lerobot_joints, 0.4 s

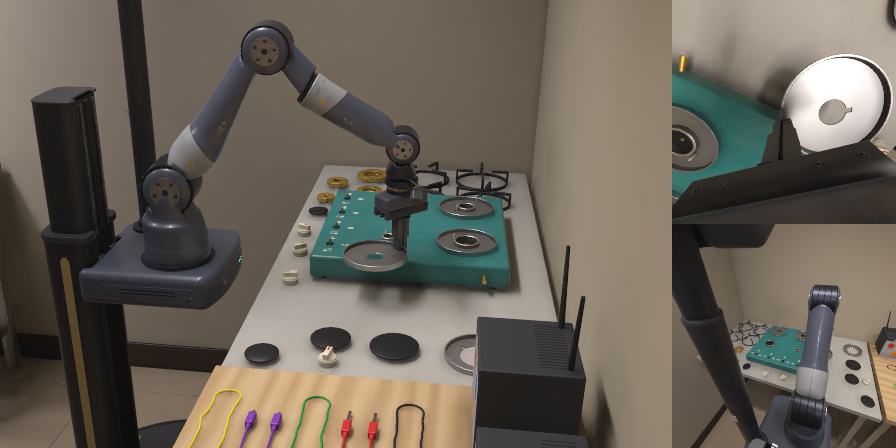R joints -5 41 79 0 59 52, 552 40 949, 0 0 -100, -73 -68 0, 2. Torso joints 522. Base. Camera 651 -1538 1650, -14 91 -38, 99 15 0
{"j1.pos": -4.7, "j2.pos": 41.4, "j3.pos": 79.3, "j4.pos": -0.3, "j5.pos": 59.1, "j6.pos": 52.2, "grip.pos": 2, "t1.pos": 522.0, "forward.pos": 0.0, "left.pos": 0.0, "turn_left.pos": 0.0}

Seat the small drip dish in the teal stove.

{"j1.pos": -5.6, "j2.pos": 41.4, "j3.pos": 78.0, "j4.pos": -0.4, "j5.pos": 60.1, "j6.pos": 70.5, "grip.pos": 0, "t1.pos": 522.0, "forward.pos": 0.0, "left.pos": 0.0, "turn_left.pos": 0.0}
